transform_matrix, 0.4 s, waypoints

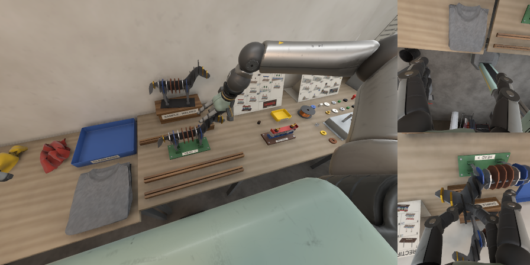R 545 -227 282, 29 14 -95, -4 99 13, 0, tips 0 -8 144, 23 83 144, 0 8 146, -23 79 145. L 340 445 460, 0 0 -100, 0 -100 0, 126, tips 0 76 145, 23 -74 147, 0 -74 147, -23 -74 147. Base. Head -16 53. Camera 125 -20 754, 57 -17 -80, -28 -96 0
right matrix: -0.956 -0.035 0.291 0.545 0.005 0.991 0.136 -0.227 -0.293 0.132 -0.947 0.282; gripper: 0.000; thumb: 0.000 -0.008 0.144; index: 0.023 0.083 0.144; middle: 0.000 0.008 0.146; ring: -0.023 0.079 0.145
left matrix: 1.000 0.000 -0.002 0.340 0.000 -1.000 -0.001 0.445 -0.002 0.001 -1.000 0.460; gripper: 0.126; thumb: 0.000 0.076 0.145; index: 0.023 -0.074 0.147; middle: 0.000 -0.074 0.147; ring: -0.023 -0.074 0.147
base: 0.000 0.000 0.000
head: -0.281 0.931

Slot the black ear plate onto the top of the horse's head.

right matrix: -0.958 -0.026 0.286 0.545 0.014 0.990 0.137 -0.227 -0.287 0.135 -0.948 0.279; thumb: 0.000 0.000 0.141; index: 0.023 0.086 0.142; middle: 0.000 -0.006 0.140; ring: -0.023 0.080 0.144
left matrix: 1.000 0.000 -0.001 0.340 0.000 -1.000 -0.001 0.445 -0.001 0.001 -1.000 0.460
base: 0.000 0.000 -0.001
head: -0.279 0.930
